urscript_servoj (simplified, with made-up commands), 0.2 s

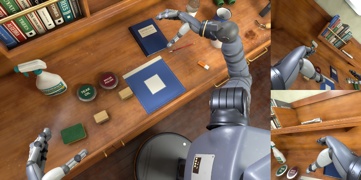R joints -38 36 89 141 77 -70 58, 315 -482 285, 73 32 -60, 56 -78 27, 96, tips 15 -12 123, 21 106 124, 4 106 125, -13 107 122, -28 104 102. L joints 60 24 -25 107 -101 72 -105, 518 -1 374, -26 -91 -31, -97 25 9, 96, tips 15 11 123, 21 -104 124, 4 -104 125, -12 -105 122, -28 -103 103. Torso joints 682. Camera 364 0 868, 1 -35 -94, -98 -21 6
right: servoj([-0.6574, 0.6327, 1.5452, 2.4614, 1.3377, -1.2230, 1.0180])
right: rq_move(0)
right: set_thumb([0.015, -0.012, 0.123])
right: set_index([0.021, 0.106, 0.124])
right: set_middle([0.004, 0.106, 0.125])
right: set_ring([-0.013, 0.107, 0.122])
right: set_little([-0.028, 0.104, 0.102])
left: servoj([1.0440, 0.4191, -0.4302, 1.8730, -1.7581, 1.2570, -1.8272])
left: rq_move(0)
left: set_thumb([0.015, 0.011, 0.123])
left: set_index([0.021, -0.104, 0.124])
left: set_middle([0.004, -0.104, 0.125])
left: set_ring([-0.012, -0.105, 0.122])
left: set_little([-0.028, -0.103, 0.103])
set_torso([0.682])

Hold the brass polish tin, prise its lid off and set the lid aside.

right: servoj([-0.6774, 0.7042, 1.4161, 2.4579, 1.2860, -1.1938, 0.9640])
left: servoj([0.9753, 0.3757, -0.4189, 1.8354, -1.6980, 1.2163, -1.8005])
left: set_ring([-0.013, -0.105, 0.122])
